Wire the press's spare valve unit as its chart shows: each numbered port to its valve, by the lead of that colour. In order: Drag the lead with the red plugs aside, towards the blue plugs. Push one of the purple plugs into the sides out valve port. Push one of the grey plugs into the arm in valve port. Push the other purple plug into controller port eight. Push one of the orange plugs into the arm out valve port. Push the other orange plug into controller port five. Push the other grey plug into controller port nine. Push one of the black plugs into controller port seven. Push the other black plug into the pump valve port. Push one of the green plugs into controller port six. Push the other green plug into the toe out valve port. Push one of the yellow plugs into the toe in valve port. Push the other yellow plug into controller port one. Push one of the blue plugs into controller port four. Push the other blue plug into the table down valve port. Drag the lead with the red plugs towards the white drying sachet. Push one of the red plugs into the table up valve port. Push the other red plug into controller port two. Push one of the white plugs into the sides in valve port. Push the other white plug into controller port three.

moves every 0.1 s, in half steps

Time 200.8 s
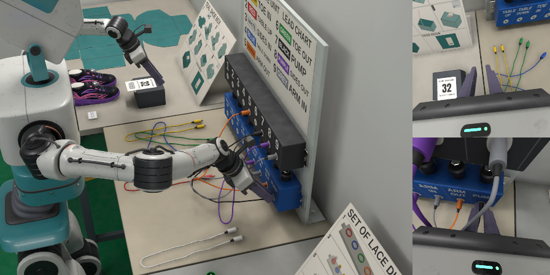C535 R540784565560578516526500404012e465700495 L451760699549586514527500404026e350714717

hold
hold
hold
hold
hold
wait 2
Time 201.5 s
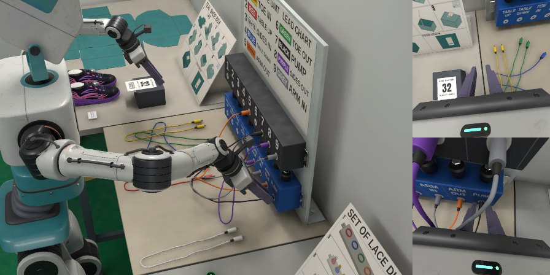C535 R540784565560579516526500404026e465700495 L451760699549586514527500404026e350714717

R479484496 L521512474500508503500
R454468489 L544524446498514504500
R431464479 L562534423498518507500e596538497
R411472475 L571540411499522508500
R398478472 L575540408500522507500
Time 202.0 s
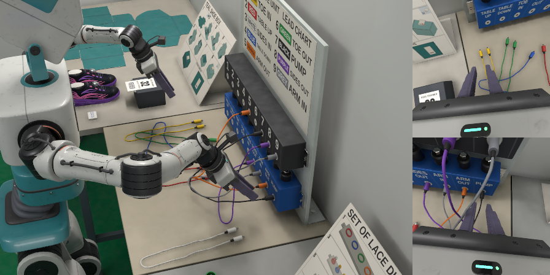C535 R525777561560578516526500404026e459697485 L464767683545589506514499401026e370723716

R397478470500500503500 L574542406499522506500
R414466460499500506500 L574542406499524506500
R436454446497500510500 L574542409500524507500
R461456419496500511500 L571544411502522506500e592520445
R477464397497500512500 L562550420501518504500
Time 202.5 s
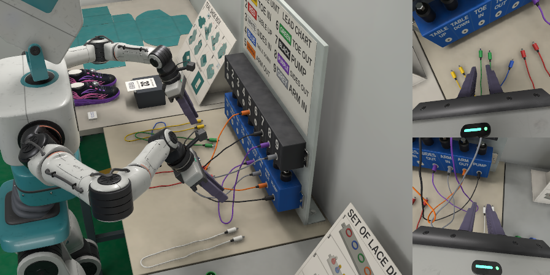C535 R505767547556581515526500404026e444697467 L485779658539592497492500400026e399732704

R484472389497500512500 L541552449500512503500
R485474394496500511500 L519552478500506500500
R487478414497500510500 L506532498
R491486439498500507500 L498512501
R496494468498500504500
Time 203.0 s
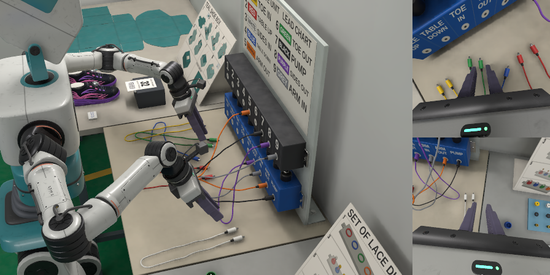C535 R501760523549586514527501404026e423709453 L490789651537593495486500401026e405736698

R499498488
hold
hold
hold
hold
L509520498
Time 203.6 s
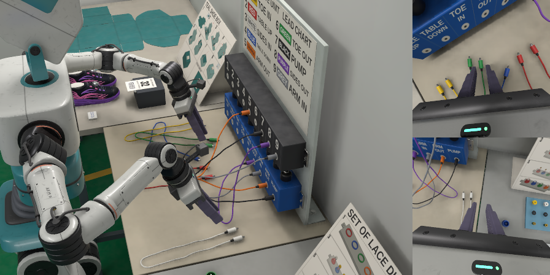C535 R501760521548587514527500404026e423709452 L490789651538593495486500401026e405736698

L516538498
L516544498
L516536498
L510522500
L504510499500500500474
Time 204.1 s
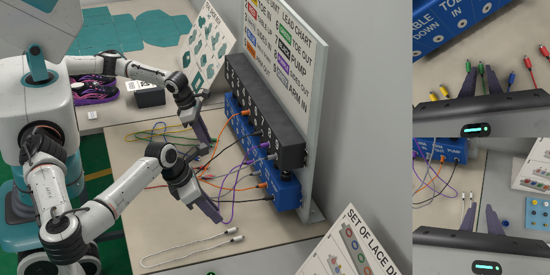C535 R501760521548587514527500404026e423709452 L494799651537593495486500401026e406740695

hold
hold
hold
hold
hold
L492470499
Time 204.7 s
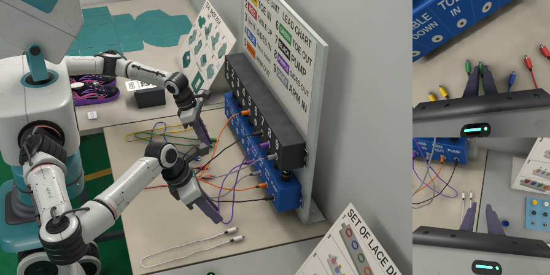C535 R501760521548587514527500404026e423709452 L495799651537593495486500401012e406740695

L485436496
L486410495496496501500e504462515
L491398492493492500500e510456510
L505396471488488501500e527458492
L519398445487484502500
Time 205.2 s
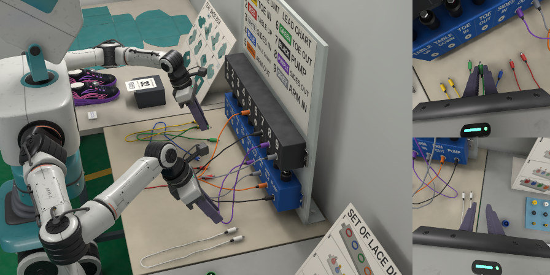C535 R501760521548587514527500404026e423709452 L492775647538592492492494400012e409731697

L529406425487484502500
L533414415486484501500
L535418413484484499500
L535420411486484498500
L535420411486484498500
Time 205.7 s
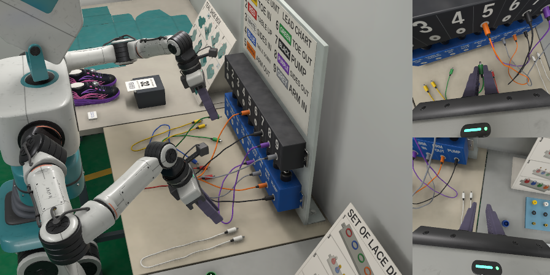C535 R501760521548587513527500404026e423709452 L501751625539591485508481402012e425720681

L536422412485482496500
L536440412482480496500
L537466419482480496500e524478442
L545510456486486495500e513500465
L552544496492492496500e503520488
